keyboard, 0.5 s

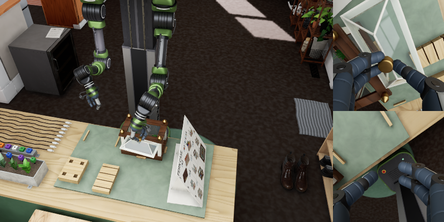R -438 1276 1378, 0 100 0, -73 0 69, 30, tips 0 -24 145, 12 23 146, -12 23 146. L -131 1200 1044, 0 100 -1, -75 -1 -67, 11, tips 0 13 144, 12 -15 146, -12 -16 147. Base. Camera 2301, 1 69 72, 100 -1 0

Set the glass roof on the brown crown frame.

R> x1 L> d6 r14 w108 q4 x11
